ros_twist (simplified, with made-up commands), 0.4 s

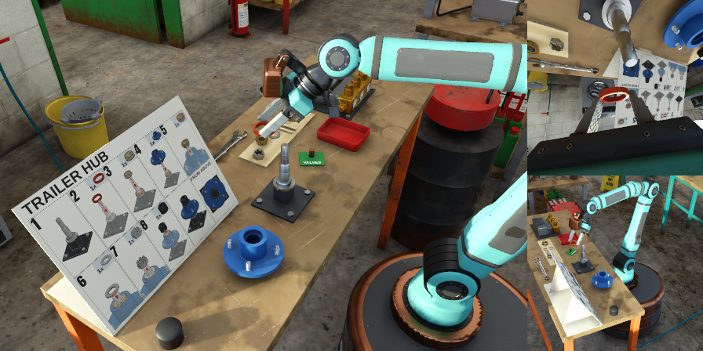R 436 350 1067, 39 57 -72, -83 56 0, 48. Base. Camera -230 868 1644, 60 -46 -65, -61 -79 -1

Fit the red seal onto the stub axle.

twist: {linear: {x: -0.094, y: -0.035, z: -0.031}, angular: {x: 0.00, y: 0.00, z: -0.25}}
gripper: {position: 0.038}
cmd_vel: {linear: {x: 0.000, y: 0.000}, angular: {z: 0.000}}
